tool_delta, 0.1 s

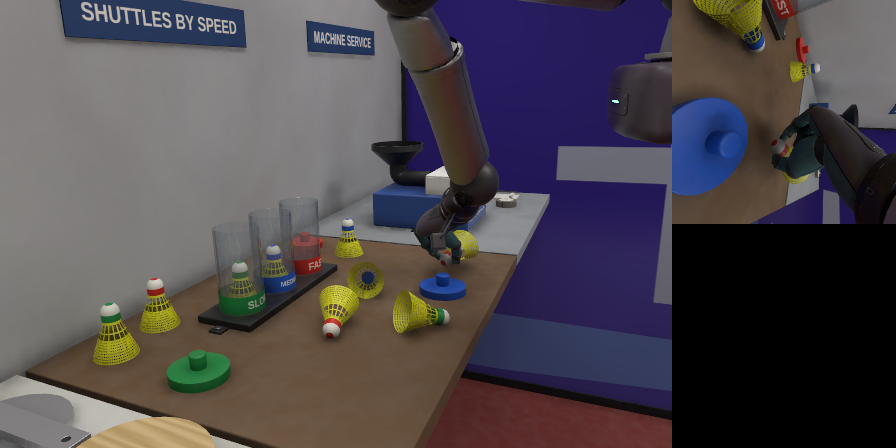R 202 338 1016, 39 81 44, -74 -2 68, 12, tips 15 27 124, 15 65 126, 7 44 69, -10 41 61, -22 40 56. Base. Camera 1172, -1 25 97, 100 4 0

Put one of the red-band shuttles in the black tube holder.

R482513458499519511488t500506499i501495499m500500500r500500500l500500500 B500500500
